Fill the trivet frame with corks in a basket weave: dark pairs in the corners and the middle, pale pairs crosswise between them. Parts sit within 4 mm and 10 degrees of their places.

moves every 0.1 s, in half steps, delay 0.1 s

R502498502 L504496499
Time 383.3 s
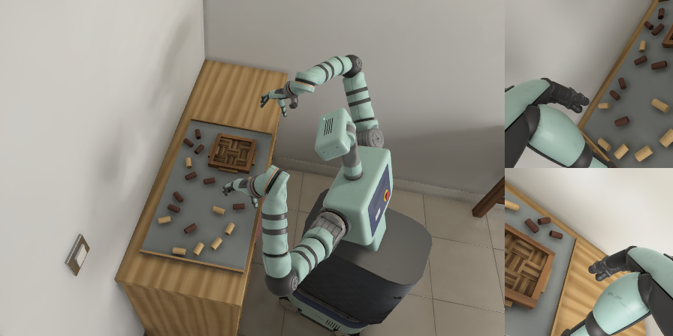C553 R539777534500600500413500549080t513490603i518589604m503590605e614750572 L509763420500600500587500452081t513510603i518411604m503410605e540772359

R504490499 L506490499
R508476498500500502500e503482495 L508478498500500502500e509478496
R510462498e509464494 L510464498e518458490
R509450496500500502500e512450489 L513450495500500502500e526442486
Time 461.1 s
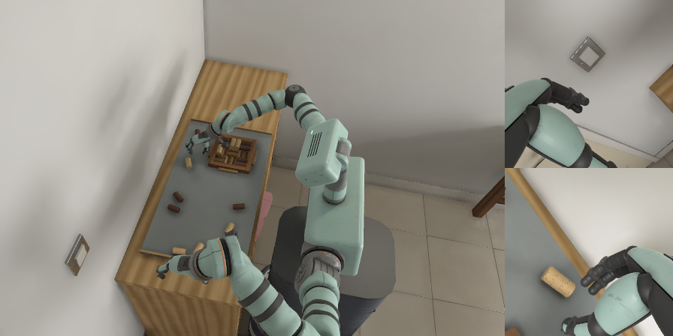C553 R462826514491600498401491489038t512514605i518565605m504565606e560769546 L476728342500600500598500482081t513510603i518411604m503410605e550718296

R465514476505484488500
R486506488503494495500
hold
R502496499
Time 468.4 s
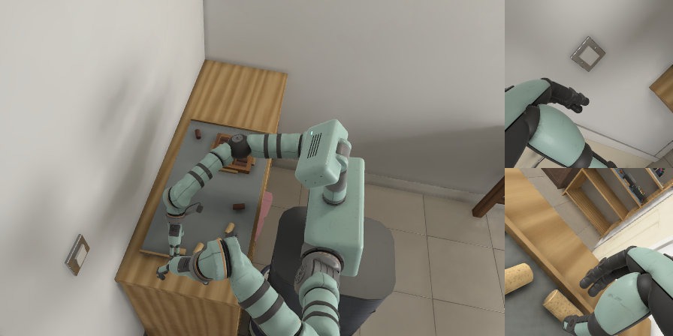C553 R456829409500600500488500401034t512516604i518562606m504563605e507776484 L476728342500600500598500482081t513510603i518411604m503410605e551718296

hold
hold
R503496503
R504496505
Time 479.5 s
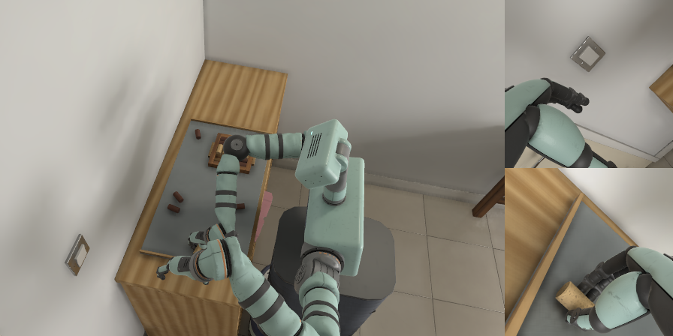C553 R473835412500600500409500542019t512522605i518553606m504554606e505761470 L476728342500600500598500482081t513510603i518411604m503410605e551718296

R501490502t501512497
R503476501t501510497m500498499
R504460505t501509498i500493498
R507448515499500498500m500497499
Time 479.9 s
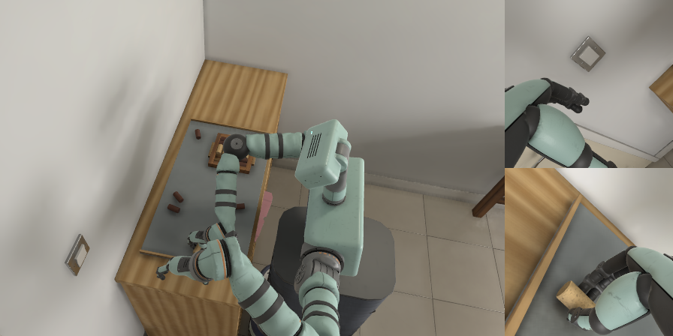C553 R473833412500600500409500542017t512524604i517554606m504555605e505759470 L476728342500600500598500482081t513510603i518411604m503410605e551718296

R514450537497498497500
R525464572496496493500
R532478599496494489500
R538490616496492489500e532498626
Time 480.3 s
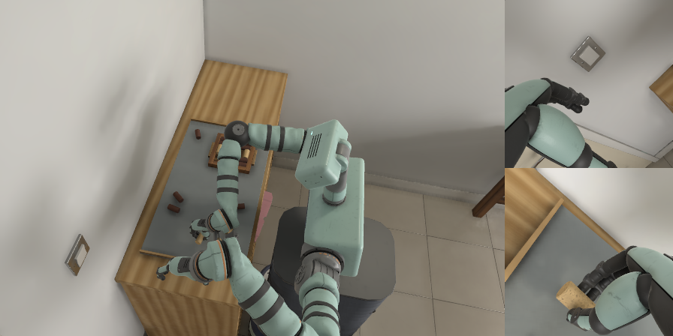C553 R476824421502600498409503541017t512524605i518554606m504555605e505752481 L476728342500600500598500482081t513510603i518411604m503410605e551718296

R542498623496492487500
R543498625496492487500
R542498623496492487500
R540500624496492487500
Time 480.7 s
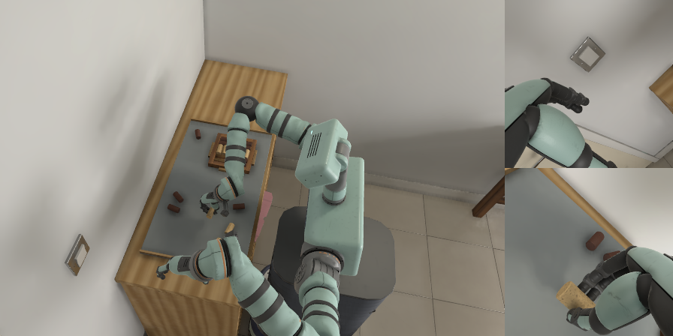C553 R484823447511599495407513535017t512524605i518554606m504555605e515751510 L476728342500600500598500482081t513510603i518411604m503410605e551718296

R540500624498492486500
R543498625498492486500
R542498623496492487500
R539498622496492487500
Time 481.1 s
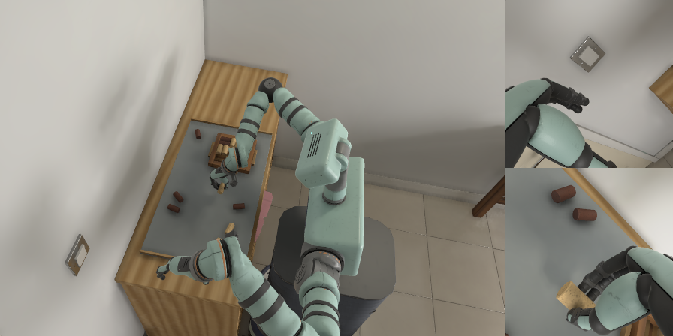C553 R492823475522597493407523528017t512524605i518554606m504555605e537750534 L476728342500600500598500482081t513510603i518411604m503410605e550718296

R539498622498492486500
R539500622498492488500
R539504620498492488500
R539510614499492485500
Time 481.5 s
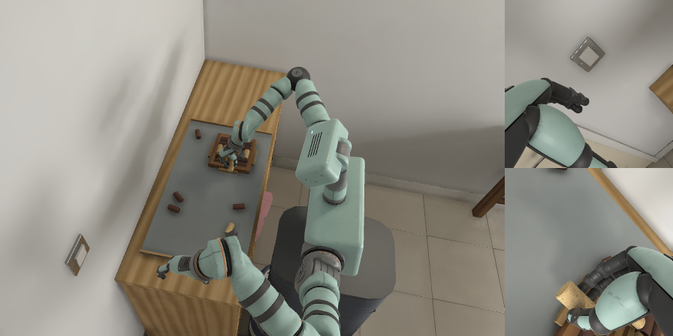C553 R501823502531595491408533522017t512524605i518554606m504555605e563746545 L476728342500600500598500482081t513510603i518411604m503410605e550718296

R533514595499492490500
R523514564500494494500
R514508536501498496500
hold
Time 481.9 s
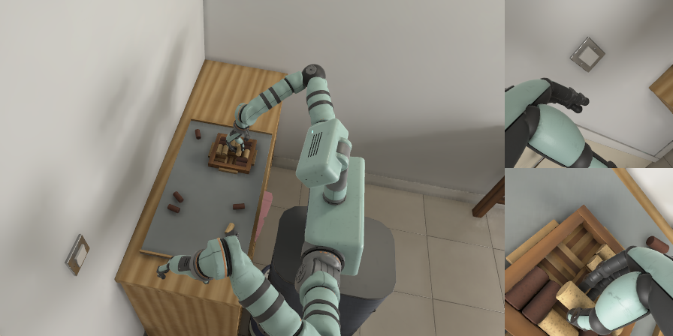C553 R507826523539592492410540517017t512524605i518554606m504555605e574744547 L476728342500600500598500482081t513510603i518411604m503410605e550718296

R503498501
hold
hold
hold
hold
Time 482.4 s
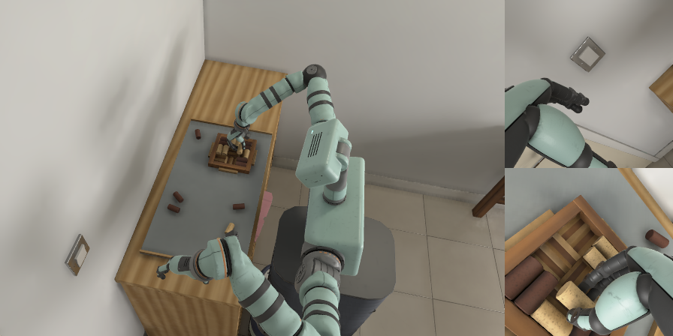C553 R508827525540591492410541517017t512524605i518554606m504555605e575744547 L476728342500600500598500482081t513510603i518411604m503410605e550718296

R499496498
R501496496
hold
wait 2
R503506501501500496500
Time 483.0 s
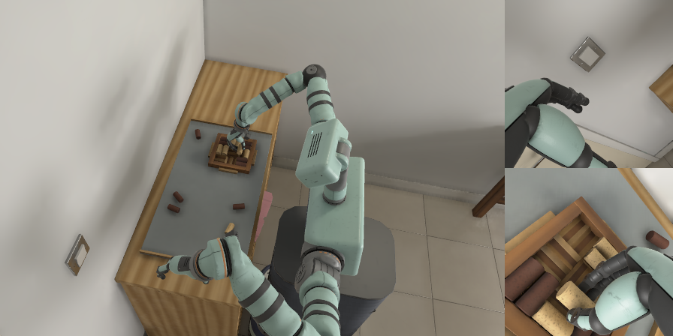C553 R508827524540591492410541517017t512524605i518554606m504555605e574744547 L476728342500600500598500482081t513510603i518411604m503410605e550718296

R504516501500502494500
R506518498
R506516498499502498500
R506510498
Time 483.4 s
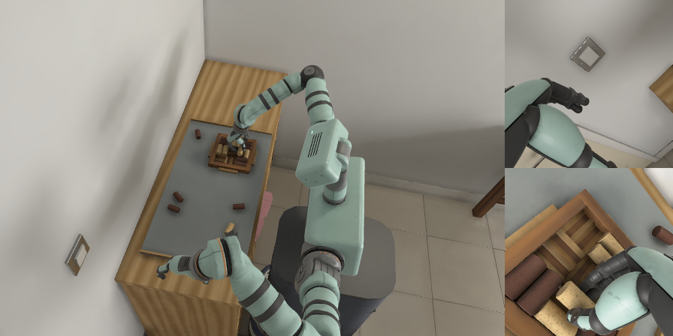C553 R508830525542590492412543518017t512524605i518554606m504555605e572746547 L476728342500600500598500482081t513510603i518411604m503410605e550718296

R504506499
hold
hold
hold
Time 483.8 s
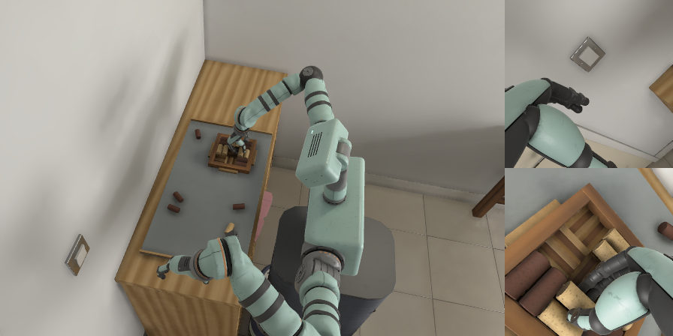C553 R509832524543590491412544518017t512524605i518554606m504555605e572747547 L476728342500600500598500482081t513510603i518411604m503410605e550718296

R502500499t501507498i500495498m500498499
Rt500502500i500498500m500499500
Rt500499500i500501500m500501500
Rt500499500i500502500m500502500
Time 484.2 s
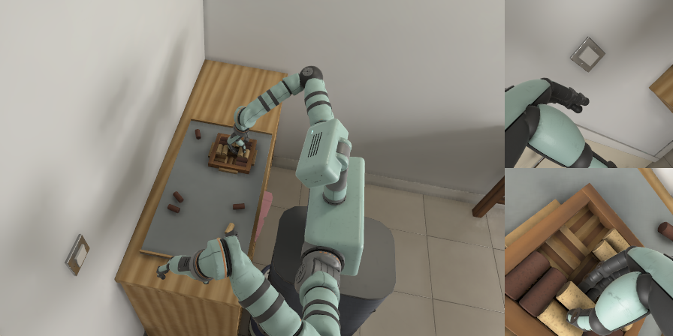C553 R509832524543590491412544518018t512523605i518554606m504555605e572747547 L476728342500600500598500482081t513510603i518411604m503410605e550718296

Rt500499500i500502500m500502500
R502494499t500498500i500503500m500503500
R502486499t500495500i500506500m500506500
R501476502t501491500i500509500m500509500
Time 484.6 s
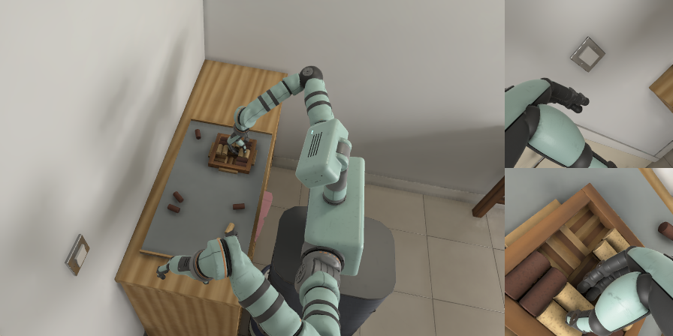C553 R509832524543590491412544518022t512521605i518556606m504557605e572747547 L476728342500600500598500482081t513510603i518411604m503410605e550718296

R495466504501498502500t501493500m500506500
R484458509502494506500
R461466523502488512500
R436478537504482518500e474502498
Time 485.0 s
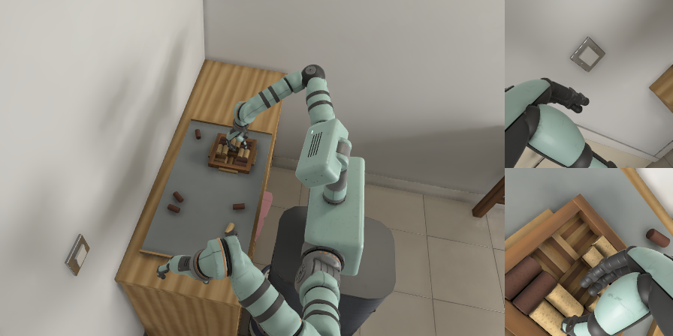C553 R507826526541591493411542516038t513514605i518565606m504565605e574744547 L476728342500600500598500482081t513510603i518411604m503410605e550718296

R417488548504478524500e463506497
R408494555503476528500
R407498557501476529500
R406502560499474530500
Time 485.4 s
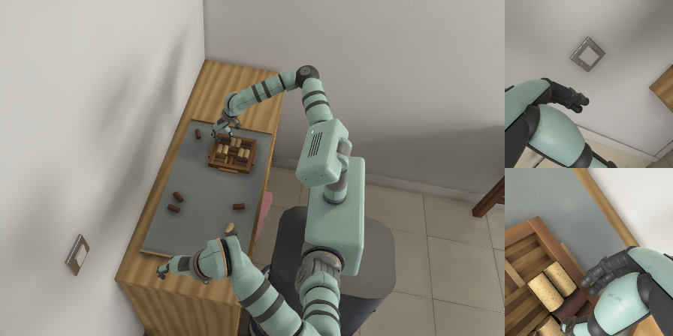C553 R488823536526596499404526502039t513513605i518565606m504565605e567746546 L476728342500600500598500482081t513510603i518411604m503410605e550718296

R410512559499476530500
R416522552500478527500
R439524539500484521500
R462520525498490513500
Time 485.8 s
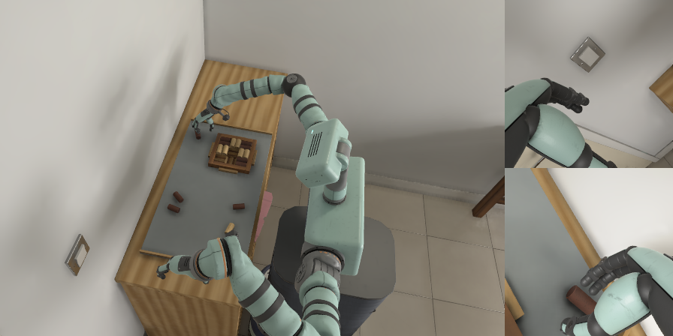C553 R467826548506600500402506483039t513513605i518565606m504565605e555757544 L476728342500600500598500482081t513510603i518411604m503410605e551718296

R483510512500494506500
R499502503501498504500
hold
hold
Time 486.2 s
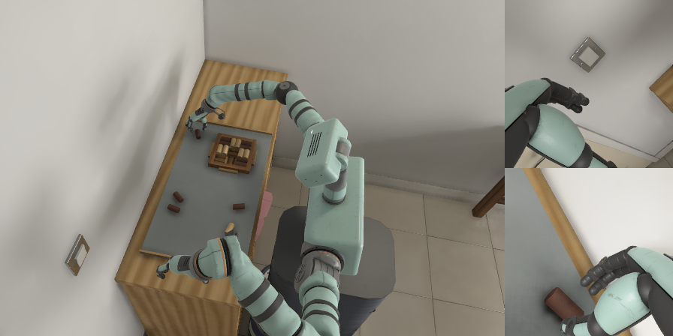C553 R461829551500600500402500478039t513513605i518565606m504565605e552763543 L476728342500600500598500482081t513510603i518411604m503410605e551718296

R499514498t500505500i500496500m500497500
R499530496t500507500i500494500m500495500
R501528496t500507500i500493500m500495500
R502518499t500506500i500493500m500495500
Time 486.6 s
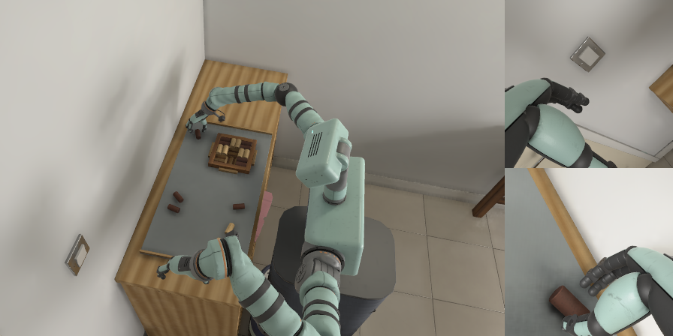C553 R461833551500600500402500478032t513517605i518562606m504562605e551765542 L476728342500600500598500482081t513510603i518411604m503410605e551718296

R502508499t500506500i500493500m500495500
Rt500505500i500493500m500495500
Rt500505499i500493499m500495500
Rt500500499i499498499m500495500
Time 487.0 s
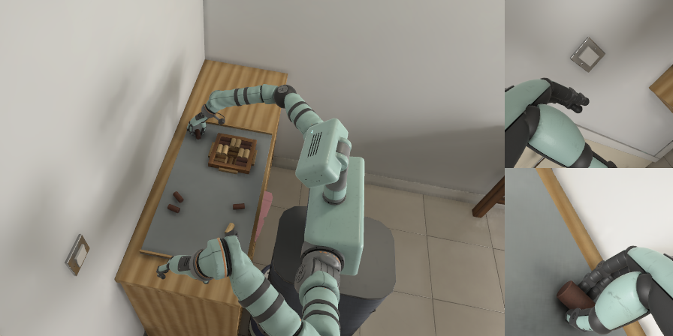C553 R461836551500600500402500478020t513523605i518555606m504556605e550767542 L476728342500600500598500482081t513510603i518411604m503410605e551718296

Rt500504499i499496499m500499500
R502494499t501509498i499494498m500500499
R502482499t501513497i500492498m500499499
R503468497
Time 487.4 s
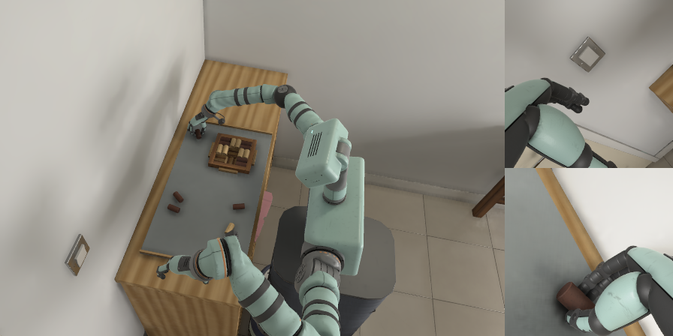C553 R461835551500600500402500478018t513523605i518553606m504554605e550767542 L476728342500600500598500482081t513510603i518411604m503410605e551718296

R508454493501496497500
R517444488503486495500t501510498
R536454476503468491500m500497499e514470506
R557472463505452484500
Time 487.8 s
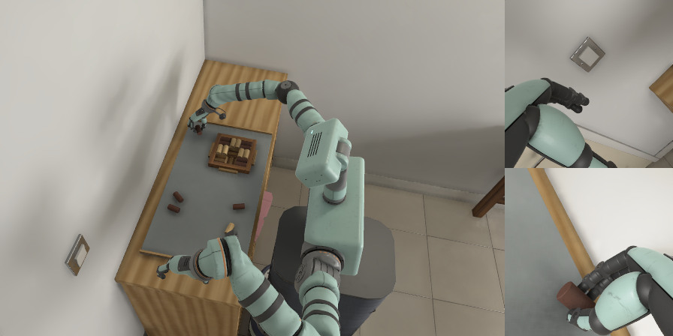C553 R463827550502600501404502474017t512524605i518553606m504555605e553762543 L476728342500600500598500482081t513510603i518411604m503410605e551718296

R573486451510438478500
R581494444512430477500
R584496441515428481500
R586500441519428481500
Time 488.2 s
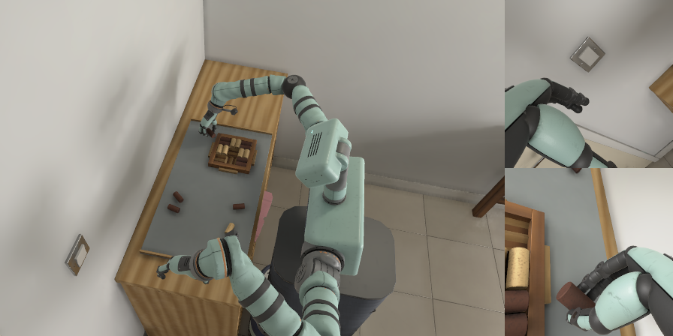C553 R478823540513598512425518436017t512523605i518553606m503554605e558756545 L476728342500600500598500482081t513510603i518411604m503410605e551718296

R585508443520430483500
R580514447518434486500
R560516459514450491500
R538512475509470495500
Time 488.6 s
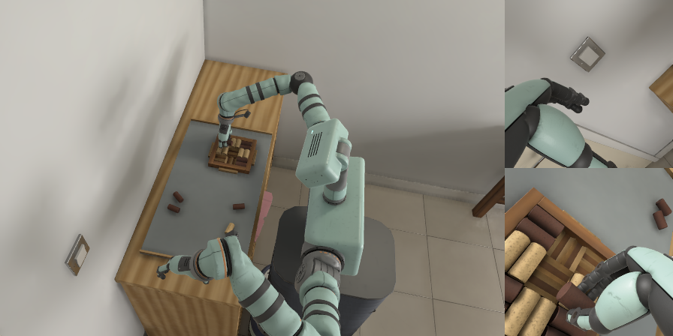C553 R496825529511593535470536412017t512523605i518553606m503554605e564753547 L476728342500600500598500482081t513510603i518411604m503410605e551718296

R519506488505486496500
hold
R502498499
hold
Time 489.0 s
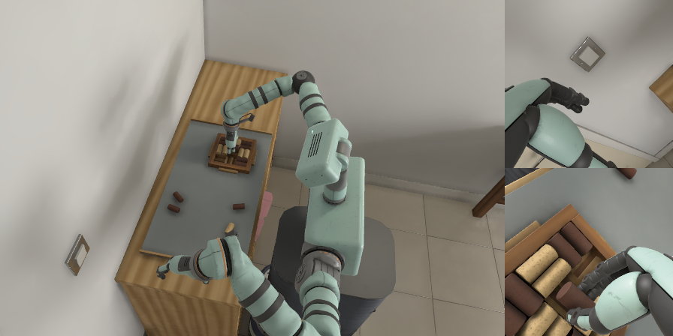C553 R501827526508591540483541410017t512523605i518553606m503554605e565753547 L476728342500600500598500482081t513510603i518411604m503410605e550718296

R502498499
R503506501501504502500
R503514503501508504500
R504518505
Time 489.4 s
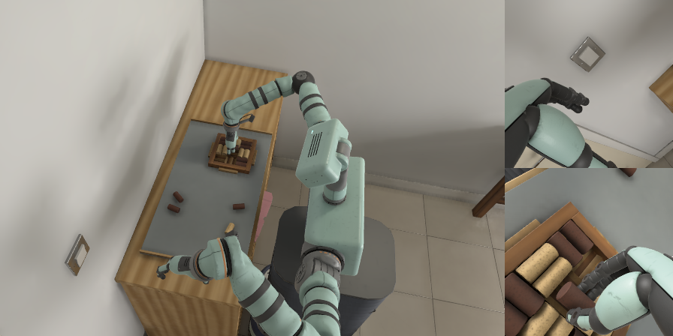C553 R501828527508591540481541411017t512523605i518553606m503554605e565753547 L476728342500600500598500482081t513510603i518411604m503410605e551718296

R504516505501502502500e496500499
R503512501
R502506499
R502502499
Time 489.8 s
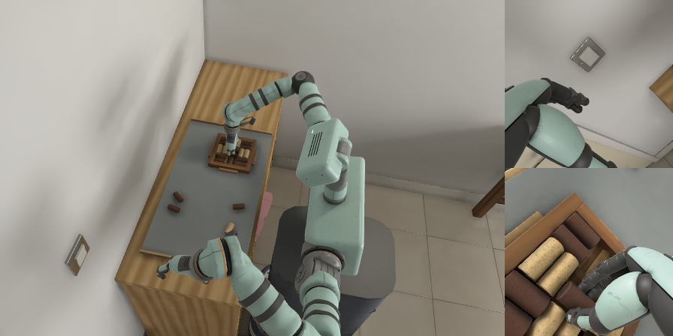C553 R501832527508591540479541411017t512523605i518553606m503554605e565753547 L476728342500600500598500482081t513510603i518411604m503410605e551718296

hold
hold
R502500499t502508498i499494498m500498499
Rt501503500i500498500m500499500
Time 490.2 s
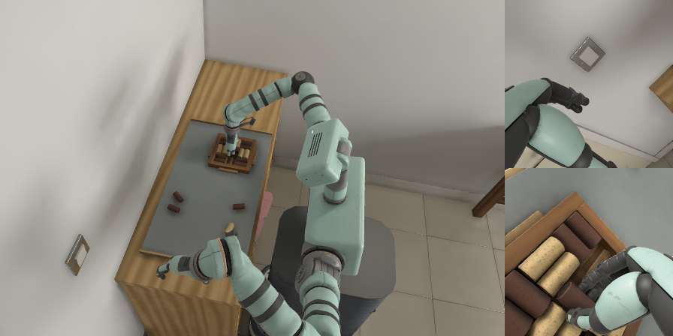C553 R501832528508591540479541411017t512523605i518553606m503554605e565753547 L476728342500600500598500482081t513510603i518411604m503410605e551718296

Rt500499500i500501500m500501500
Rt499499500i500501500m500502500
R503496501t500498500i500502500m500503500
R503494501t500498500i500503500m500503500
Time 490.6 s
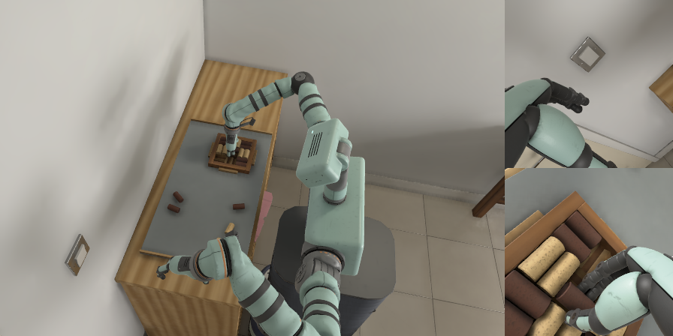C553 R501833527508591540479541411021t512521605i518554606m503556605e565754547 L476728342500600500598500482081t513510603i518411604m503410605e551718296

R502486499t500495499i500507499m500505500
R501476497t500492499i500511499m500509500
R501464491498500501500i500508500m500507500
R503458478496498501500t500496500m500504500
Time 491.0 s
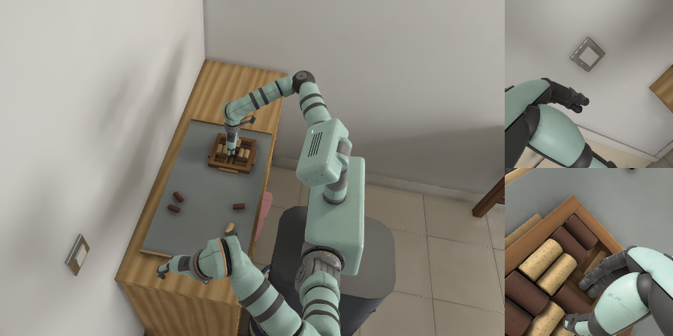C553 R501829527507591540479541411035t512516604i518563605m503563605e566752547 L476728342500600500598500482081t513510603i518411604m503410605e551718296

R507466449492492501500
R510478419485486501500
R511488398482484502500
R511494385478484503500
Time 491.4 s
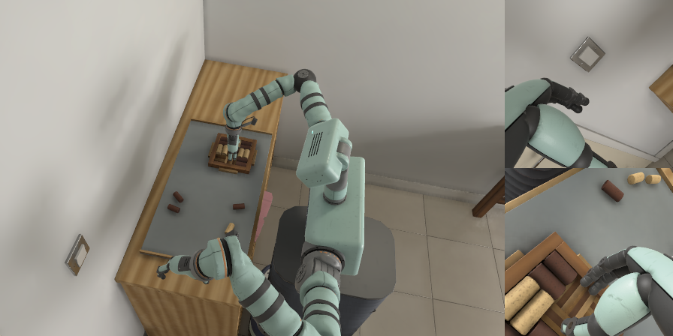C553 R503823514504594533485534407039t512513605i518565606m503565605e566750547 L476728342500600500598500482081t513510603i518411604m503410605e551718296

R512496382478482503500
R512496382477480501500
R512498381477482499500e450524489
R512502382479482499500
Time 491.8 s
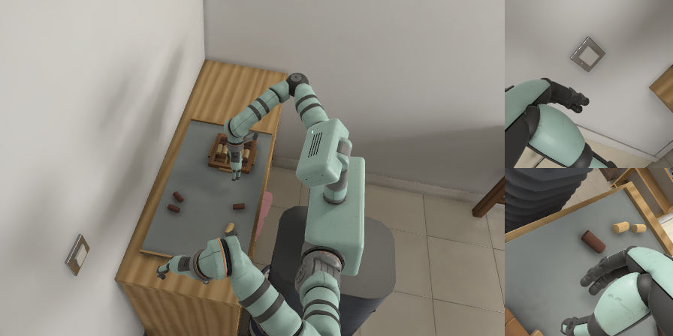C553 R506823487500598518498518402039t512513605i518565606m503565605e560754546 L476728342500600500598500482081t513510603i518411604m503410605e551718296

R512512387479482499500
R510522396479484500500
R508522422483488499500
R507518449489492499500
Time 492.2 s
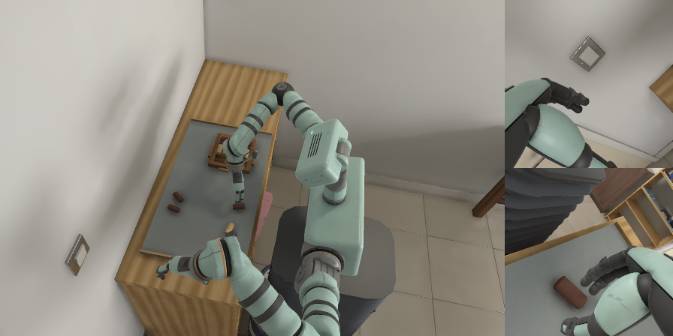C553 R508827463500600503511503401039t512513605i518565606m503565605e547763541 L476728342500600500598500482081t513510603i518411604m503410605e550718296

R505510475
hold
hold
hold
hold
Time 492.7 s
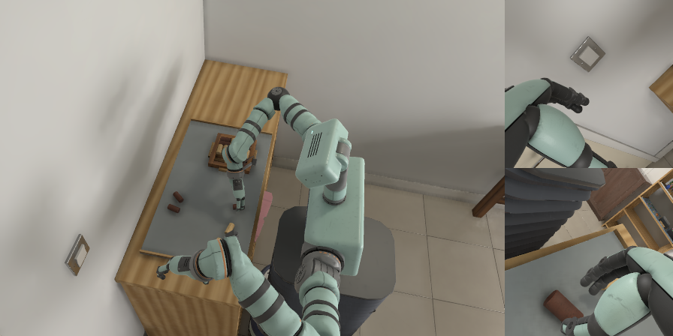C553 R509829458500600500514500401039t512513605i518565606m503565605e544767539 L476728342500600500598500482081t513510603i518411604m503410605e550718296

hold
R503500501
hold
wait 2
R500514500t500507500i500494500m500495500
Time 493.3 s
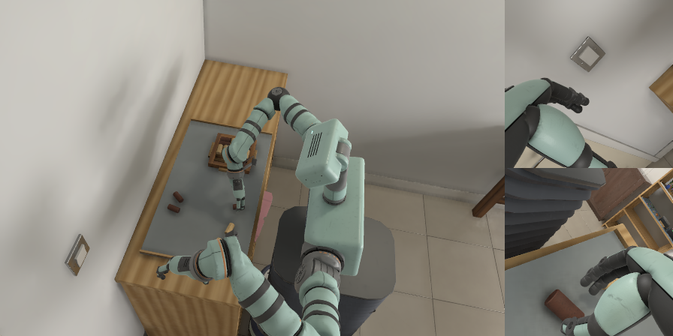C553 R509829459500600500514500401039t512513605i518565606m503565605e544767539 L476728342500600500598500482081t513510603i518411604m503410605e550718296

R501528502
R503526501i500493500m500495500
R503518501t500505500i500493500m500495500
R503510501t500504500i500493500m500495500
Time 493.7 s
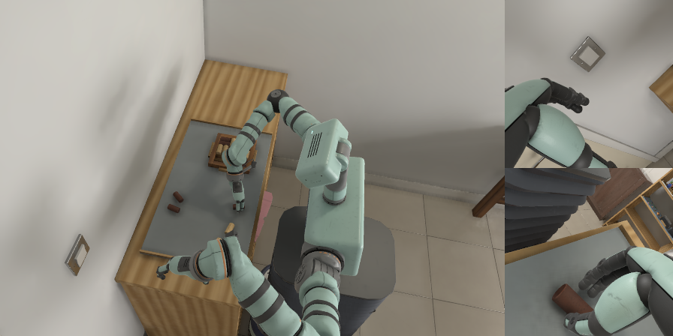C553 R509834459500600500514500401028t512519605i518559606m503560605e544770538 L476728342500600500598500482081t513510603i518411604m503410605e550718296

Rt500505500i500493500m500495500
R502496499500498500500t500505500i500493499m500495500
R502496499t500499500i499498499m500495500
Rm500497500
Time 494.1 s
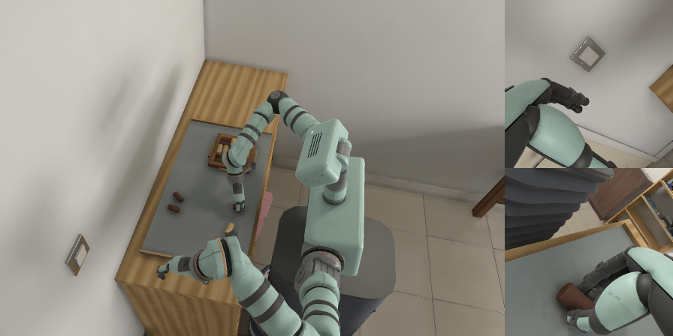C553 R509835459500600500514500401019t512522605i518553606m503555606e543771538 L476728342500600500598500482081t513510603i518411604m503410605e550718296

R502496499t501507498i499494498m500499499
R502484499t501513497i500492498
R501470502t501513497m500499499
R501454510500502500500
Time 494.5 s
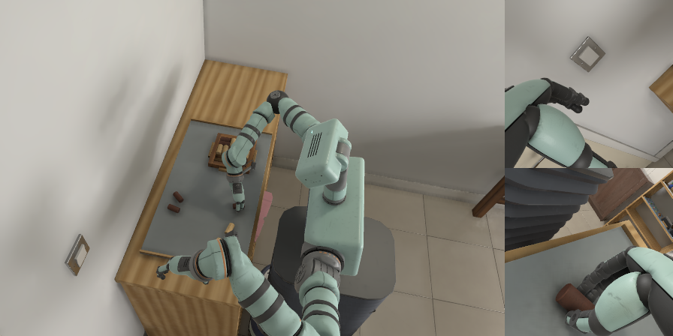C553 R509834459500600500514500401018t512522605i518551605m503553605e543770538 L476728342500600500598500482081t513510603i518411604m503410605e550718296

R501446523504504501500t501510498m500497499
R495456556511508501500
R491472589517514501500
R488486613523518501500e548452518
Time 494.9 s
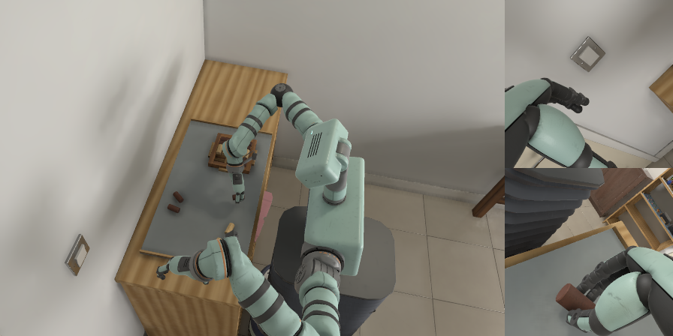C553 R508825465500600504511504401017t512523605i518552606m503554605e548763541 L476728342500600500598500482081t513510603i518411604m503410605e550718296

R488496624525518500500
R487500628527518500500
R485502629527520498500
R484508627527520498500
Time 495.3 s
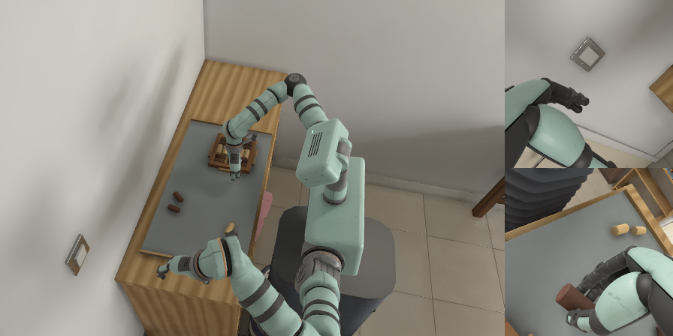C553 R504823492501598522497522402017t512522605i518552606m503554605e559754545 L476728342500600500598500482081t513510603i518411604m503410605e551718296

R487514616524518496500
R490514587520512496500
R495512556514508498500
R500508527
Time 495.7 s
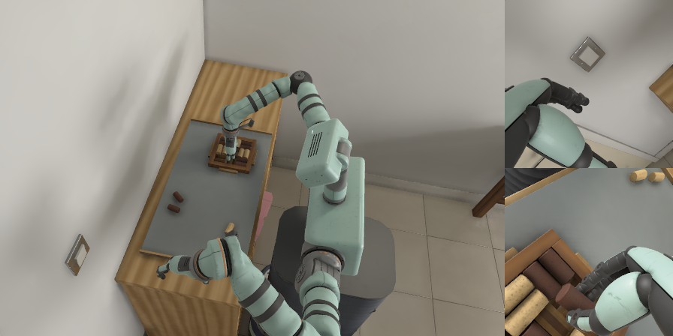C553 R501826517507593537485538409017t512522605i518552606m503554605e563752546 L476728342500600500598500482081t513510603i518411604m503410605e550718296

hold
hold
hold
hold
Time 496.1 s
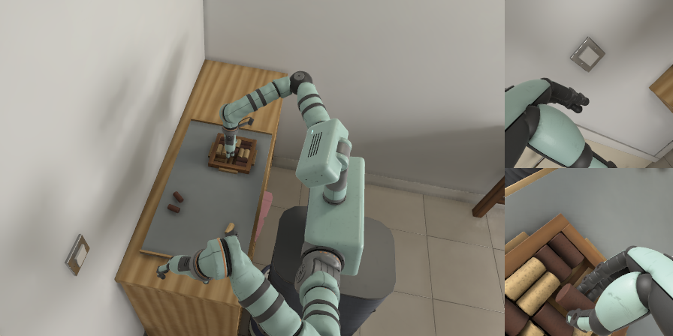C553 R500827521508591540484540410017t512522605i518552606m503554605e563753546 L476728342500600500598500482081t513510603i518411604m503410605e551718296

hold
R500506500504508501500
R499514503507516502500
R501518502504512501500
R503516501503506501500
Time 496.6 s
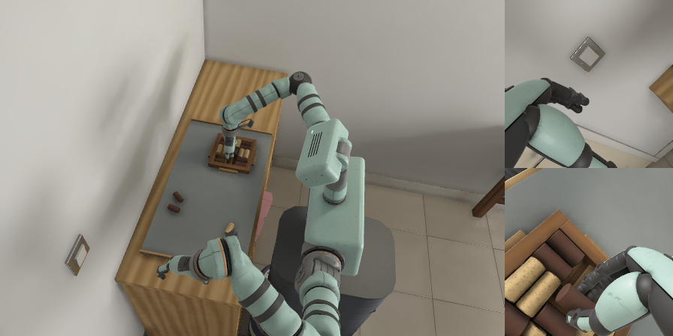C553 R500829521510590542478543412017t512522605i518552606m503554605e563753546 L476728342500600500598500482081t513510603i518411604m503410605e550718296

R503512501
R503508501
R502502499
hold
